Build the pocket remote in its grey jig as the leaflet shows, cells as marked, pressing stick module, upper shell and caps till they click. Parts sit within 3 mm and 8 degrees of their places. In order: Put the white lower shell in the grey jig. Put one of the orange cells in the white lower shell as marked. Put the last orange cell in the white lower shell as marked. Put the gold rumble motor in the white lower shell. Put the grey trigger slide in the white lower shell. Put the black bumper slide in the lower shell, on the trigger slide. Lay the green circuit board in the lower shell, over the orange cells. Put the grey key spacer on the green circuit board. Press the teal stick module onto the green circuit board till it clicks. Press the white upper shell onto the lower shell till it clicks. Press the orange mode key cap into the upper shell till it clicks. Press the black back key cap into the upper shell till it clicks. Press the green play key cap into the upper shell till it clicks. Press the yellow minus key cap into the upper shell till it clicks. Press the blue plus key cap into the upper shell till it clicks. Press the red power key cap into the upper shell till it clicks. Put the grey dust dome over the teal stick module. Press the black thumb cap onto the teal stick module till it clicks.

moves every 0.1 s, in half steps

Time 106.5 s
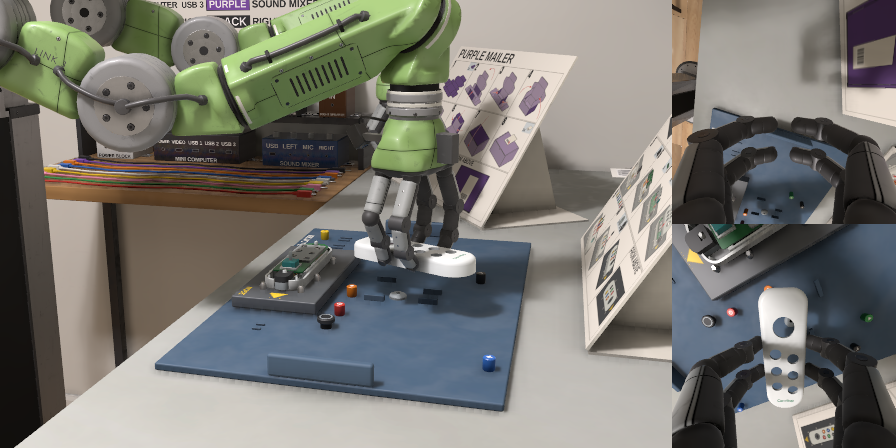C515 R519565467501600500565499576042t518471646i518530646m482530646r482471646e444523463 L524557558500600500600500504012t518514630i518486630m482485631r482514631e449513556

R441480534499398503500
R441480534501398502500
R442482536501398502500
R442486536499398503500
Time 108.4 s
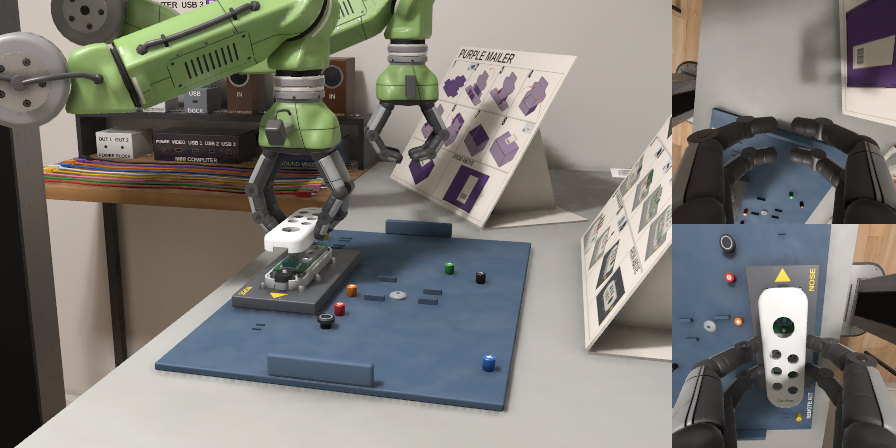C515 R487563488500600500404500527042t518471646i518530646m482530646r482471646e415517466 L524556558500600500600500504012t518514630i518486630m482485631r482514631e450514556

hold
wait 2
R497506499499500498500t500525491i500464486m500465486r500535485
R496512497t500529488i500459482m500460482r500540481
R496516497
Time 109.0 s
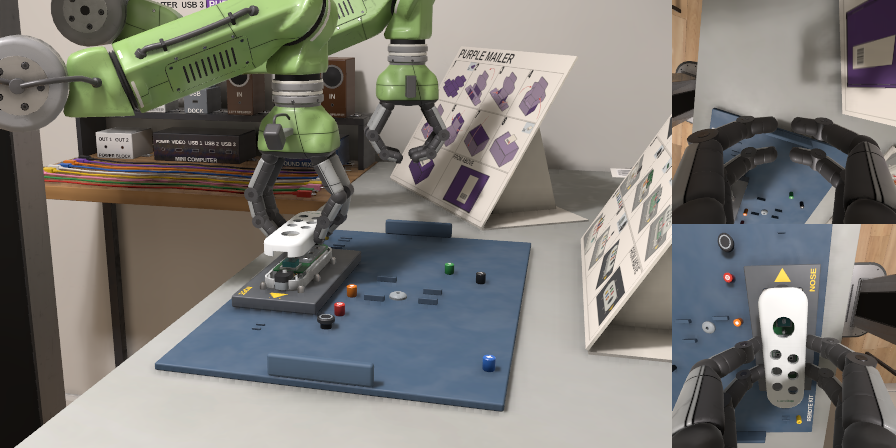C515 R486564487500600500404500527041t518472646i518529646m482529646r482472646e414518465 L524556558500600500600500504012t518514630i518486630m482485631r482514631e450514556

R497516499
R497516499r500539482
R499516498
R499518498
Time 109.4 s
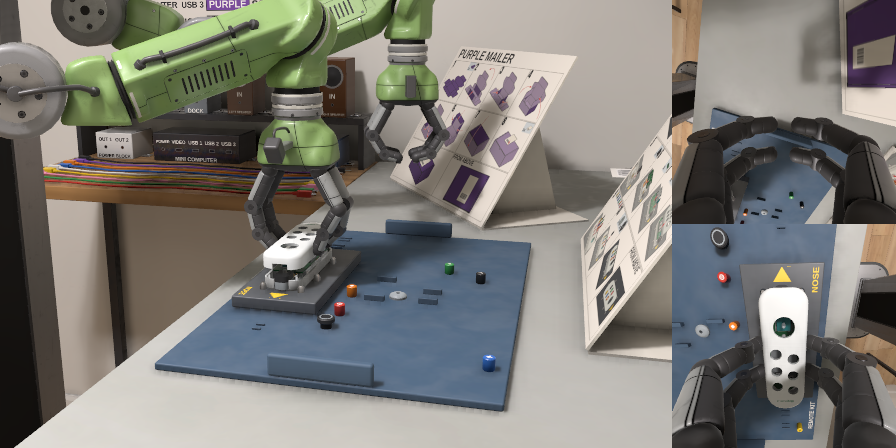C515 R486568487500600500404500527041t518472646i518529646m482529646r482472646e414520465 L524556558500600500600500504012t518514630i518486630m482485631r482514631e450514556

R498518501
R498520501
R497522499
R497526499500500500500i500458481m500458481r500540481
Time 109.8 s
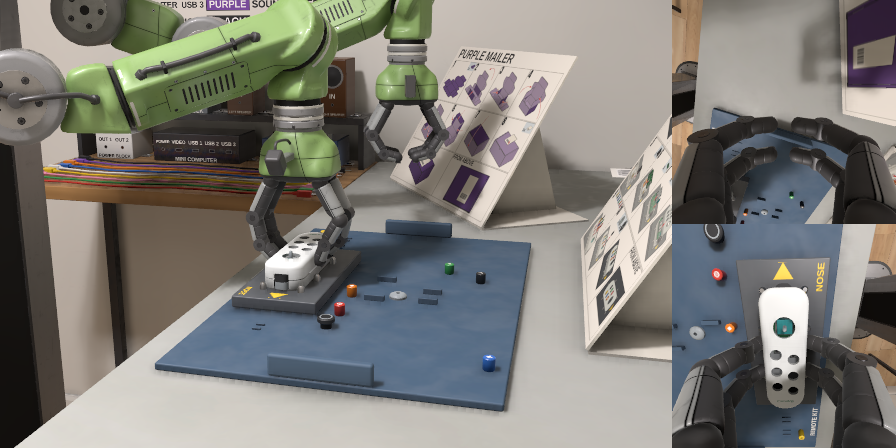C515 R487571487501600500404501527041t518473646i518530646m482530646r482472645e414521465 L524556558500600500600500504012t518514630i518486630m482485631r482514631e450513556

R497528499t500529488m500458481r500541481
R496528497i500457480m500457480r500541480 L502500499
R496524497
R496514497t500530487r500542480
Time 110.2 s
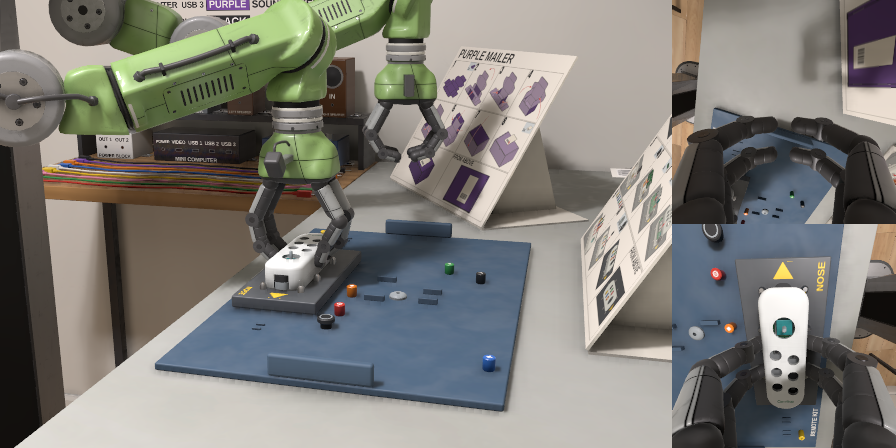C515 R487571487501600500404501527041t519472645i518529645m482529645r482472645e414522465 L524556558500600500600500504012t518514630i518486630m482485631r482514631e450514556

R496502497
R497496499
R497492499
hold
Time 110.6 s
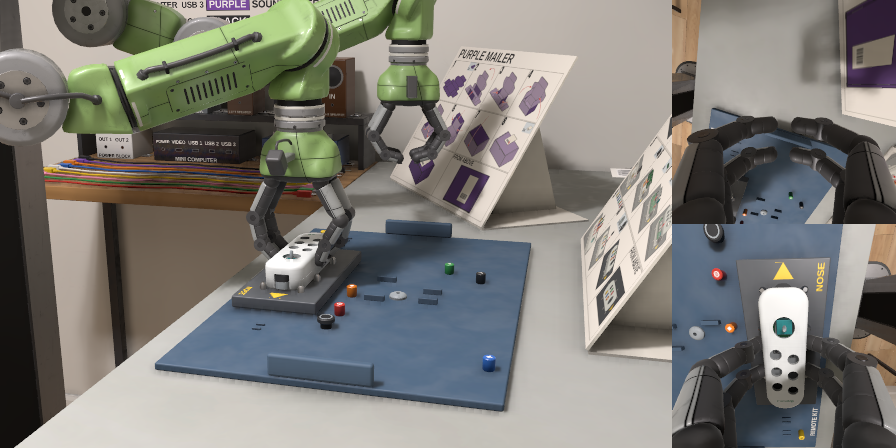C515 R487571487500600500404500527041t519472646i518529645m482529646r482472645e414521465 L524557558500600500600500504012t518514630i518486630m482485631r482514631e450514556

R496492500
R496496500
hold
hold
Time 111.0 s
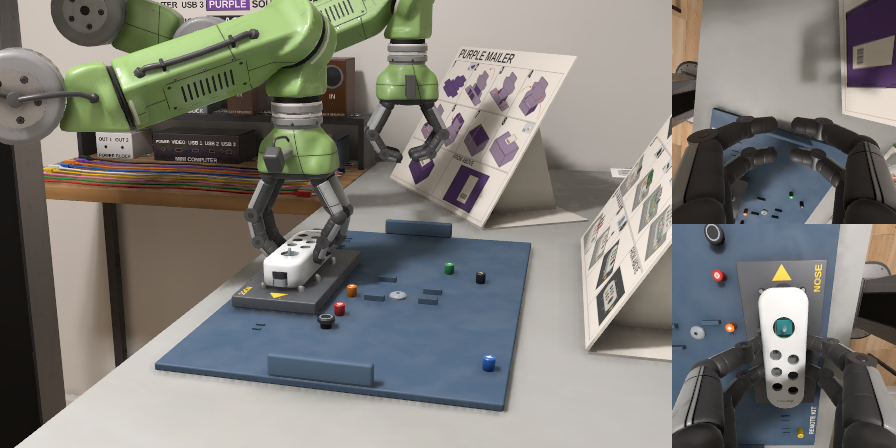C515 R486570487501600500404501527041t519472646i518529645m482529646r482472645e413521465 L524556558500600500600500504012t518514630i518486630m482485631r482514631e450513556

Rt500529488i500459481m500459481r500540481 L498498496502498499500r500501500
R499504498t500514496i500478494m500479494r500521494 L495498485502494499500t500501501i500499501m500499500
R497508499t500499500i500500501m500500501r500500501 L489498467500490500500
R497502499i500501500m500501500r500499500 L484498441500480500500t500501500i500499500r500501500
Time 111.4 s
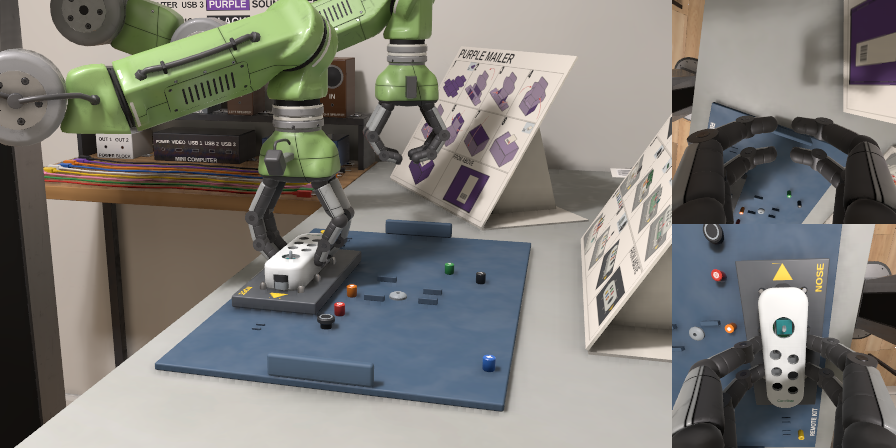C515 R486571487501600500404501527043t519471646i518530646m482530646r482471646e413521465 L523556555500600500600500508014t518515631i518485631m482485631r482515631e449514555

R497496499t500499500i500501500m500501500r500499500 L480500419500472500500
R497488499t500499500i500501500m500501500r500499500 L477506403500468500500
R499478498t500498500i500502500m500502500r500498500e500498500 L475512395498466501500e493514477
R497464495t500497500i500503500m500503500r500497500e503502501 L474514393498464501500e495510476
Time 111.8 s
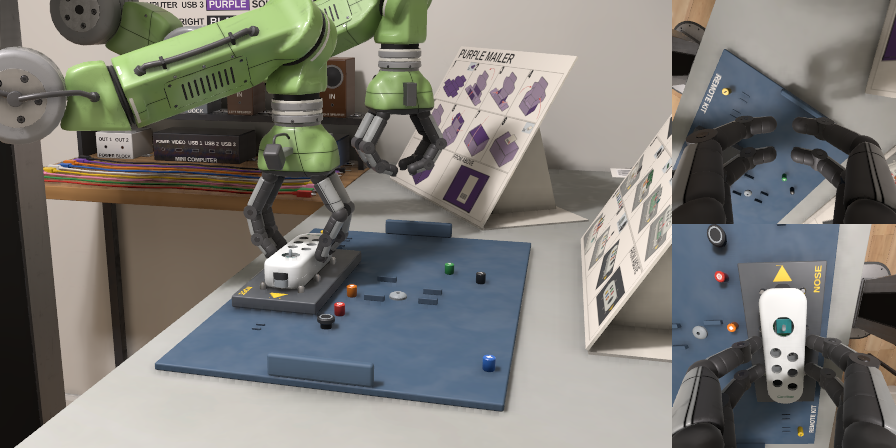C515 R486569487501600500404501527048t519469646i518532646m482532646r482469646e413521465 L519558535500600501595500531014t518515631i518485631m482485631r482516631e447517551

R497452484 L475516395498464501500e502514475
R495456447498504501500t500498500r500497500 L475518395497464499500
R494466412498506501500t500498500 L475520395497464499500
R491474391501508502500m500501500e482474480 L474522393498464501500
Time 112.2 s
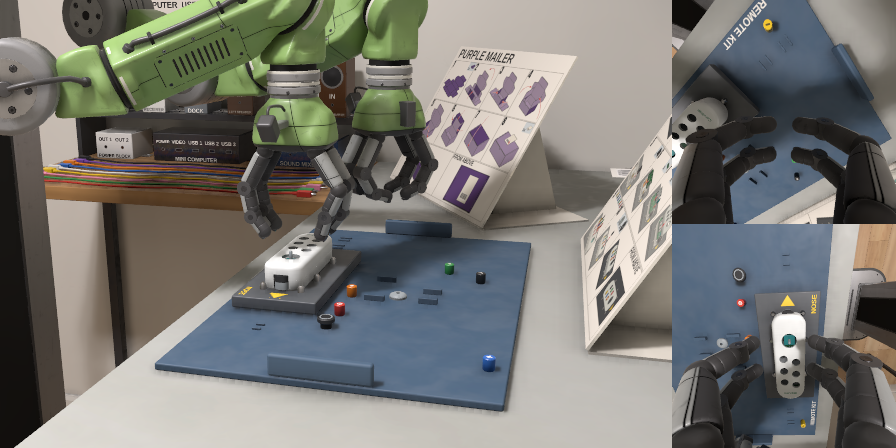C515 R486560476501600499404501529053t519466646i518535646m482535646r482466646e412518463 L514562512500600501583500556015t518515631i518485631m482485631r482516631e448521545

R492478383501508502500e489480481 L477522394498464501500e510514478
R493482380498508501500 L477522394499464498500
R492484383498508501500 L477524398500464500500
R491488381498508501500 L478524405498466501500
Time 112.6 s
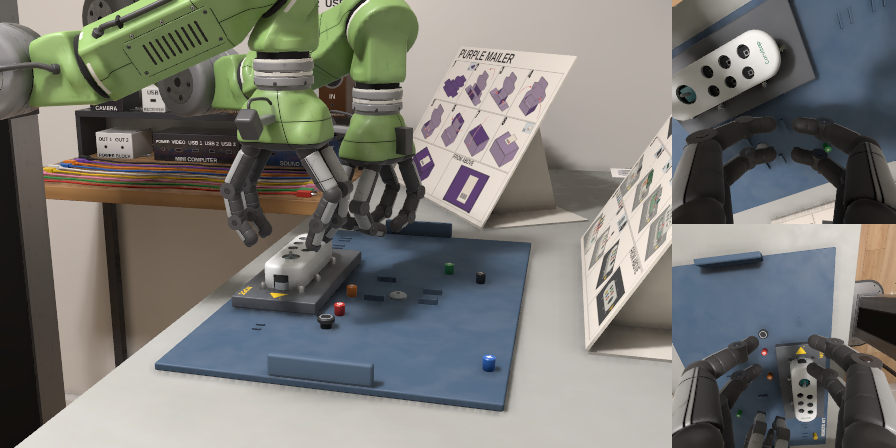C515 R485556454501600500406500534054t519465646i518535646m482535646r482465646e410514459 L510566492500600501568499574015t518515631i518485631m482485631r482516631e451523535

R493490380498508501500 L480526414497470499500
R493492382498508501500 L486522436497478499500
R492494384497508499500e515492484 L490516460497486499500e506516480
R492498393497506499500 L493510481
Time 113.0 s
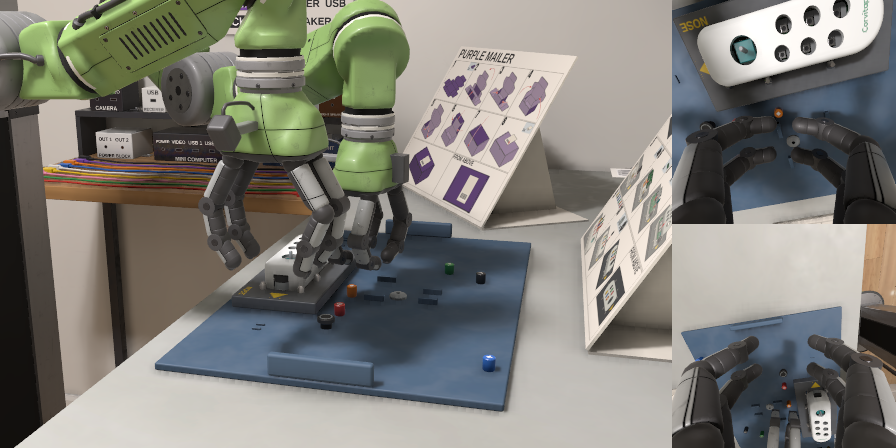C515 R483554425501600501409500541054t519465646i518535646m482535646r482465646e414511454 L506572475500600501551499586015t518515631i518485631m482485631r482516631e453526528

R492502407498506501500 L497506493497498499500
R495504432
R497508455497502499500
R498508477497502499500
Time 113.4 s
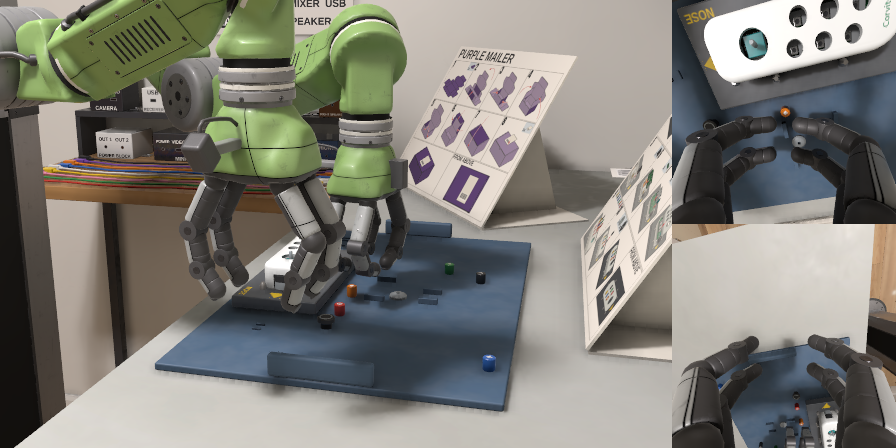C515 R482555409500600501410500543054t519465646i518535646m482535646r482465646e418511449 L506573473500600500550500586015t518515631i518485631m482485631r482516631e453527527

R498504492
hold
R499500503
hold
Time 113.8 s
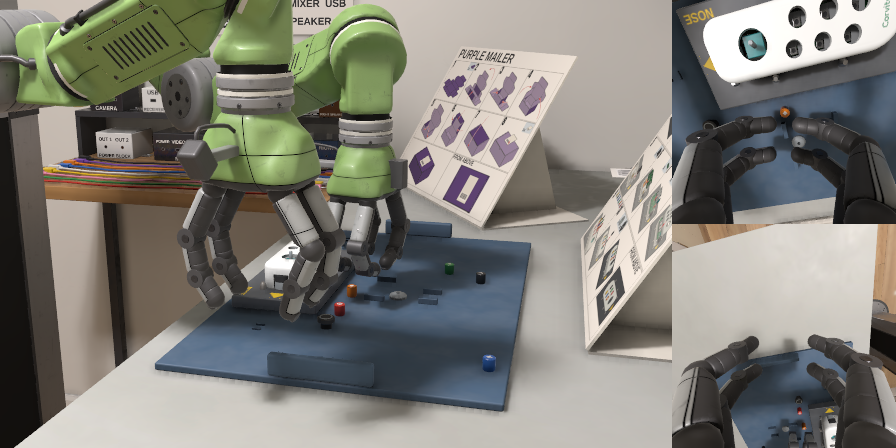C515 R482556408501600500410500544054t519465646i518535646m482535646r482465646e418511448 L506573473500600500550500586015t518515631i518485631m482485631r482516631e453527527

hold
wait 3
R500498504 L500498504
hold
hold
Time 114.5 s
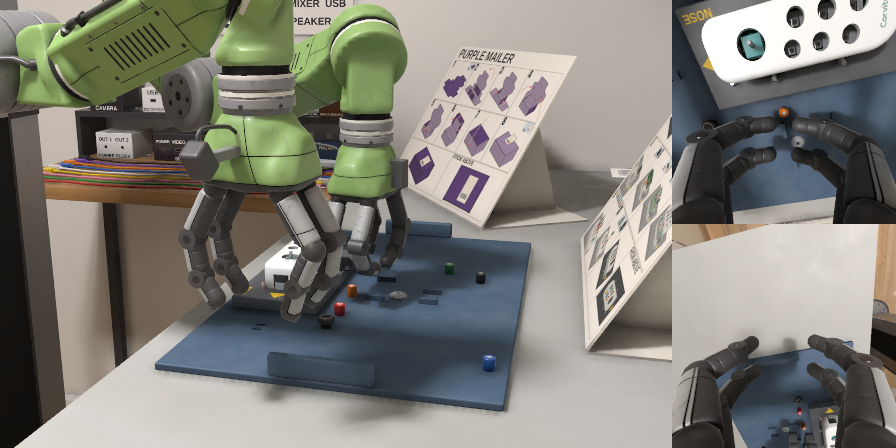C515 R482556408501600500410500544054t519465646i518535646m482535646r482465646e418511448 L506573474500600500550500586015t518515631i518485631m482485631r482516631e453527528

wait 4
Rt500498501i500503501m500502501r500497501
Rt500488504i500512503m500512503r500488503
Rt500478504i500525503m500525503r500475503
Rt500468500i500532500m500532500r500468500
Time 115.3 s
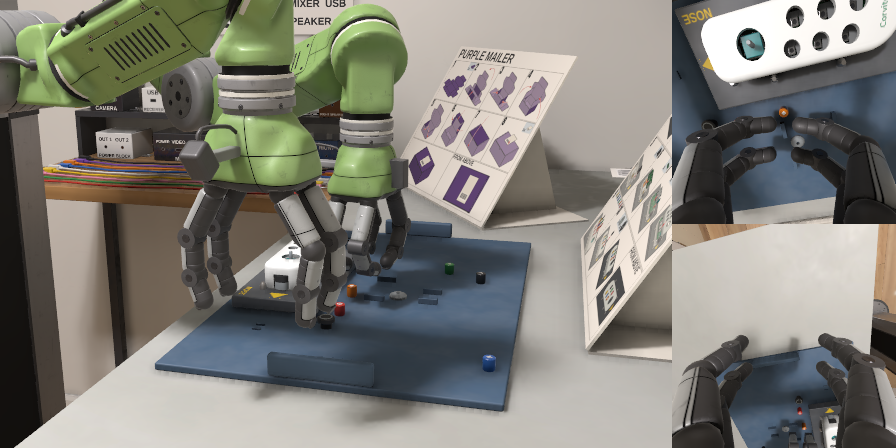C515 R482556408501600500410500544090t519447650i518553650m482553650r482447650e418511448 L506573474500600500550500586015t518515631i518485631m482485631r482516631e453527528

Rt500477498i500527497m500526497r500474497
Rt500484497m500515497
Rt500493498r500494498
hold
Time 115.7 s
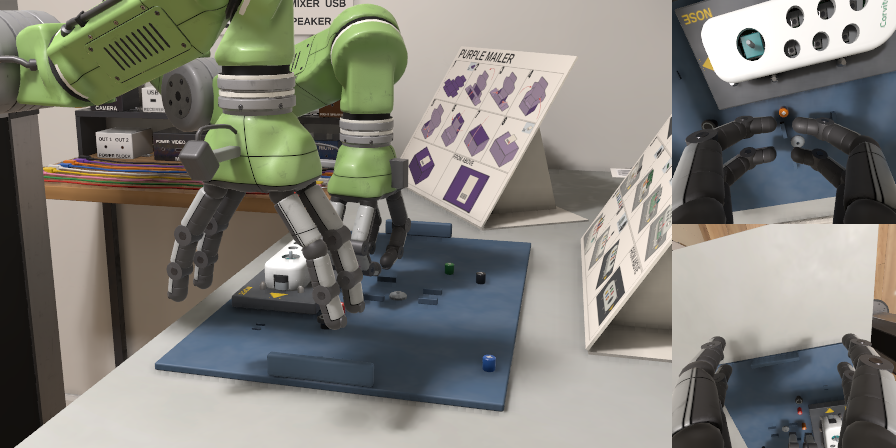C515 R482556408501600500410500544126t519426647i518573647m482573647r482427647e418511448 L506573474500600500550500586015t518515631i518485631m482485631r482516631e453527528

Rt500500499
L496506502
L496516502
L496522502
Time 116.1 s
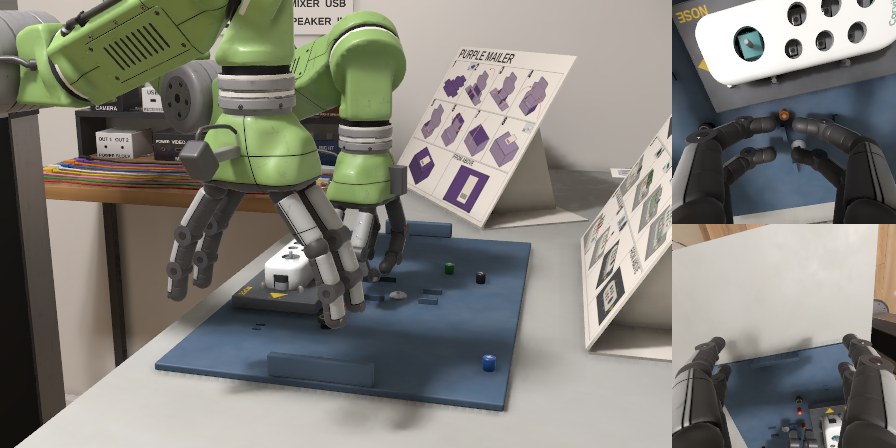C515 R482556408501600500410500544126t519426646i518574647m482574647r482426647e418511448 L506576474500600500550500587015t518515631i518485631m482485631r482516631e453528528

L496522502498500501500
L497518504
L499508503
L499502503
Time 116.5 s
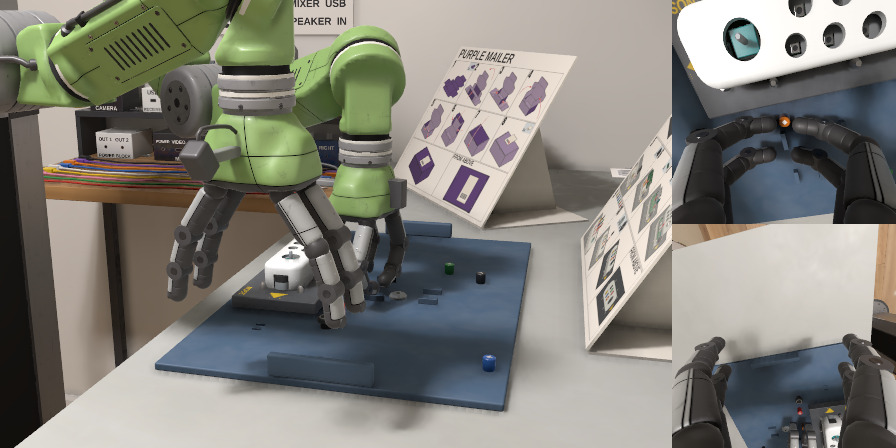C515 R482556408501600500410500544126t519426646i518574647m482574647r482426647e418511448 L505579474500600500550500587015t518515631i518485631m482485631r482516631e452529528

L499502503
hold
L498500501
L498500501
hold
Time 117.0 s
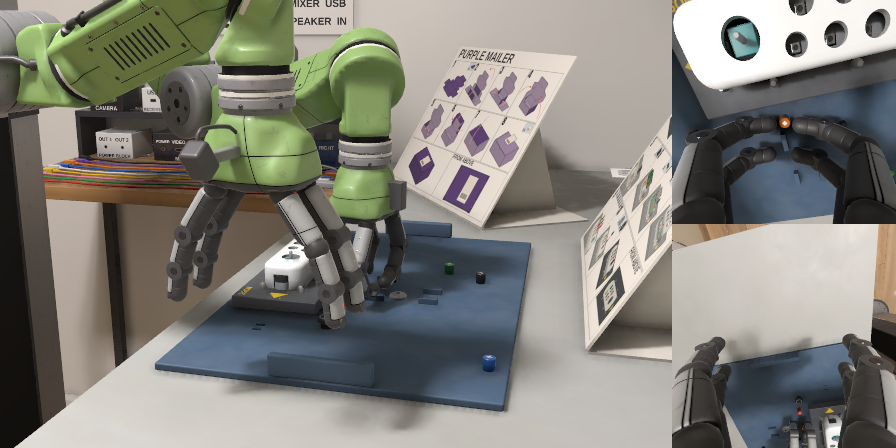C515 R482556408501600500410500544126t519426646i518574647m482574647r482426647e418511448 L505579474500600500550500587015t518515631i518485631m482485631r482516631e452529528

hold
Rt500506500i500494500m500494500r500505500 L501500502t500495500i500505500m500505500r500495500
Rt500512500i500489500m500489500r500511500
Rt500512500i500488500m500489500r500511500 Lt500495500i500505500m500505500r500495500
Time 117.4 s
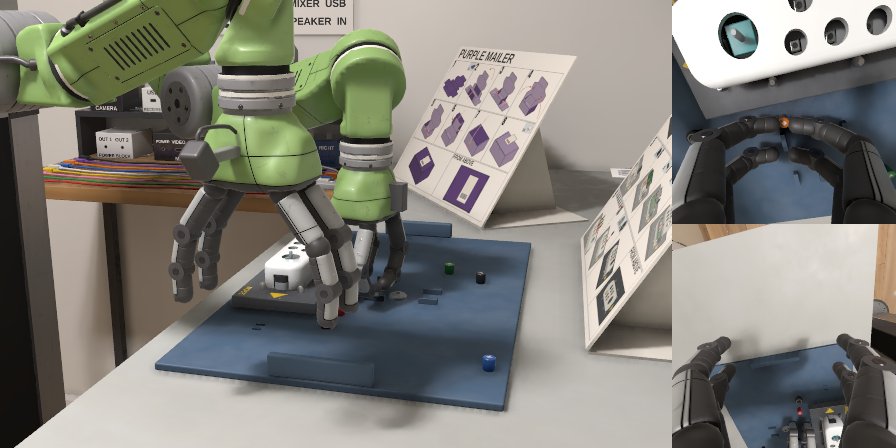C515 R482556408501600500410500544114t519435647i518565647m482565647r482435647e418511448 L506580474500600500550500587007t518511631i518488631m482488631r482512631e453529528

Rt500509500i500489499m500490499r500511499 Lt500496500i500505500m500506500r500494500
Rt500506500i500489500m500490500r500511500 Lt500502500i500501500m500506500r500495500
Rt500504500i500488500m500489500r500511500 Li500500499m500506499r500494499
Rt500505500i500488500m500489500r500512500 Lt500498498i500504497m500502498r500498498
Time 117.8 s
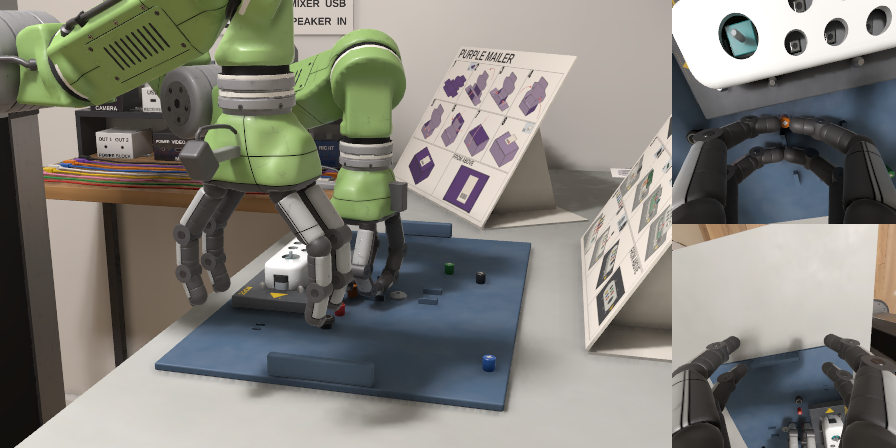C515 R482556408501600500410500544091t519444647i518551647m482552647r482448647e418511448 L506580474500600500550500587007t518512631i518489631m482494631r482507631e453529528

Rt500506500i500489497m500489499r500512497 Lt500493497i500509496m500506495r500494495
Rt500508500i500495500m500493498r500505500 Lt500491496i500512494m500510493r500490493
Rt500509500i500496497m500495497r500504497 Lt500491495i500513493
Rt500509497i500498498m500497497r500502498 L498496501
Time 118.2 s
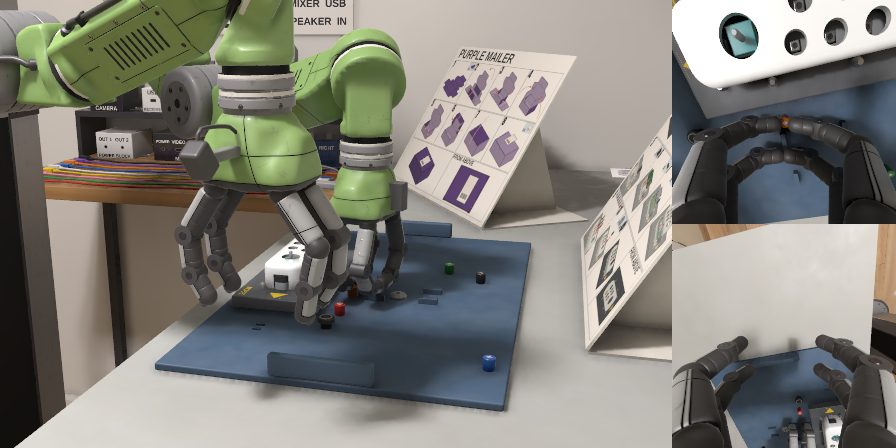C515 R482556408501600500410500544072t519454647i518542644m482542644r482458645e418511448 L506579474500600500550500587006t518511631i518489631m482494629r482506629e453529528

Rt500499500i500493498m500494499r500507498 L496488502500498500500
Rt500498501i500500499m500500499r500500499 L494472507500492500500
Rt500502498i500501500m500501500r500499500 L486458513500482500500
R497496504t500505497e504508498 L473448523500462500500
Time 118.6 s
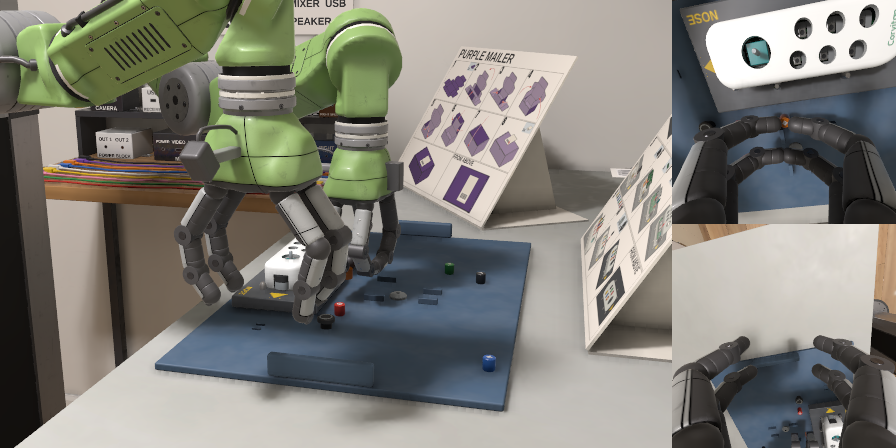C515 R482556408501600500410500544069t519455646i518540643m482541643r482460643e418511448 L504574475500600500544500590006t519511631i518489631m482494629r482506629e452528529

Re504512498 L463442535500444500500
Ri500501500 L457450540500436500500
L455466541503434501500
L455486541503432501500
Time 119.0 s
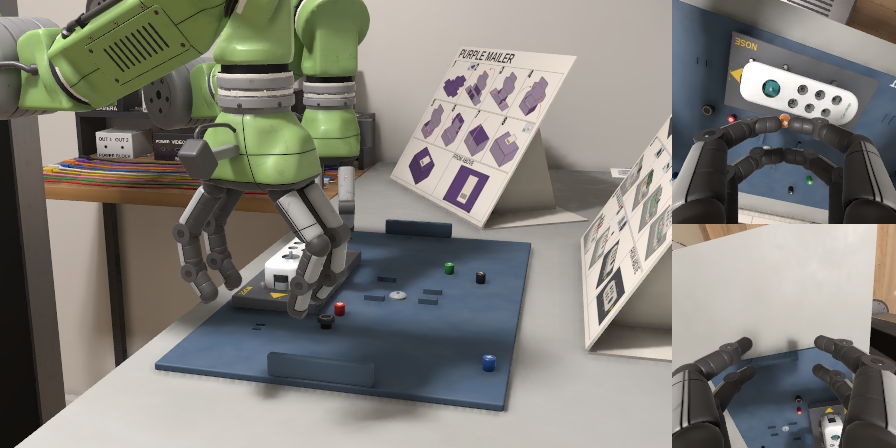C515 R482556409501600500410500544067t519458643i518541643m482541643r482459643e419513448 L495563483501600499495501600006t519511631i518489631m482494629r482506629e445527535

L459500539501434502500
L464508532501446502500
L475512523501462502500
L484510514501478502500
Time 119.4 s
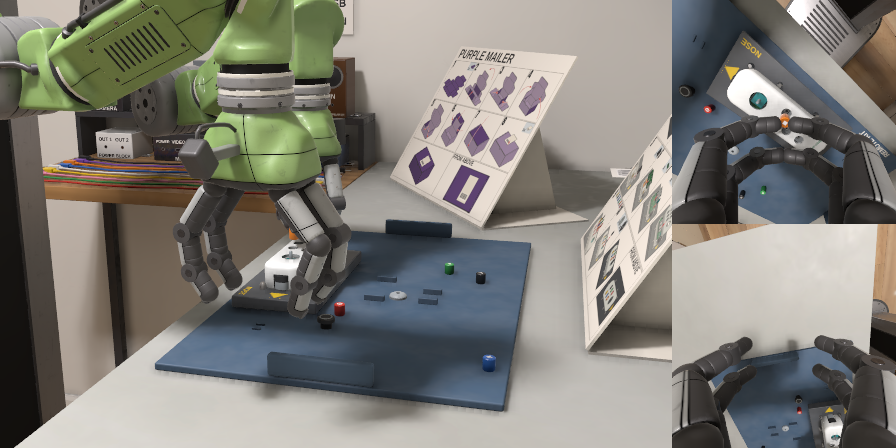C515 R482556409501600500410500544067t519458643i518541643m482541643r482459643e419513448 L488565489501600500462501592006t519511631i518489631m482494629r482506629e439531542

L494506507
L497504504
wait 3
L499500503
hold
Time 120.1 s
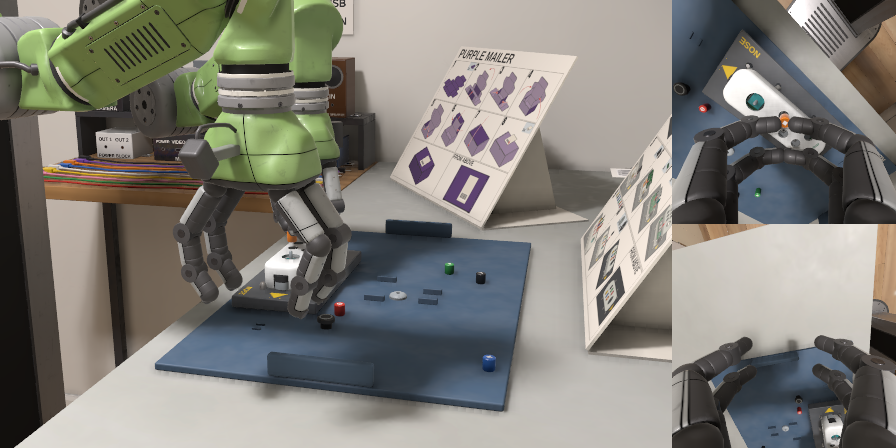C515 R482556409501600500410500544067t519458643i518541643m482541643r482459643e419513448 L488566490500600500459500591006t519511631i518489631m482494629r482506629e439531542

L499498503500498500500
L498498501
hold
hold
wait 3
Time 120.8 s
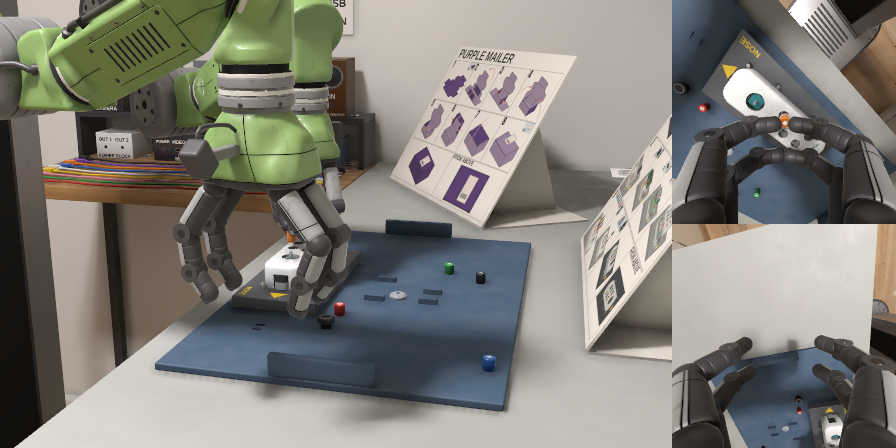C515 R482556409501600500410500544067t519458643i518541643m482541643r482459643e419513448 L488566490500600500458500591006t519511631i518489631m482494629r482506629e439531542

L500504500500508500500
L501508497500516500500
L501512497500514500500e502502499
L500514500500510500500e499502503
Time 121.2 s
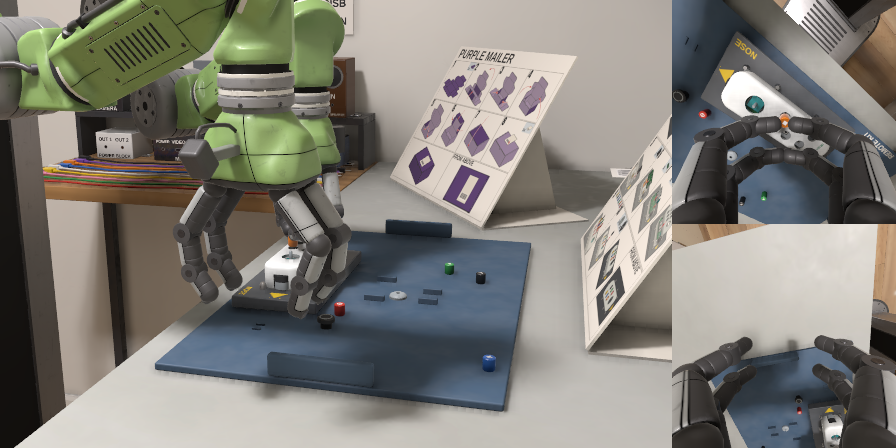C515 R482556409501600500410500544067t519458643i518541643m482541643r482459643e419513448 L488568489500600500465500594006t519511631i518489631m482494629r482506629e439532542

L498512501e499502503
L498510501499502498500e499502503
L498510501e497502504
L497512504e499502503
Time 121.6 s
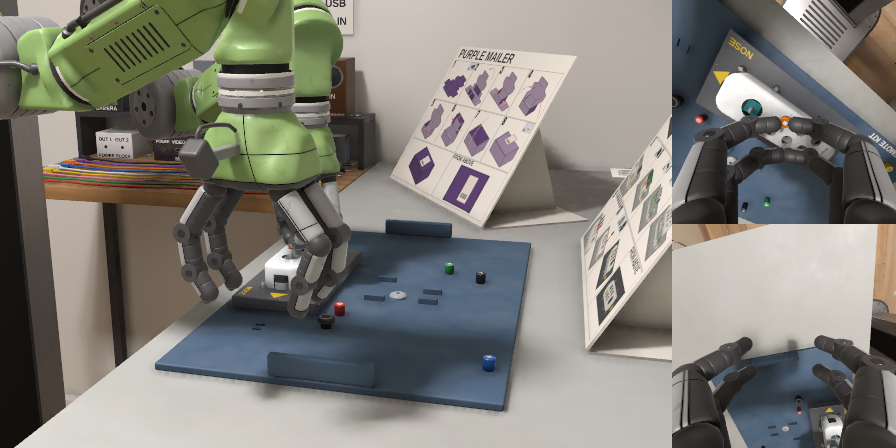C515 R482556409501600500410500544067t519458643i518541643m482541643r482459643e419513448 L488570489500600500468500595006t519511631i518489631m482494629r482506629e438532542

L497516504e499504503
R500500500 L499516503
L499514503
hold
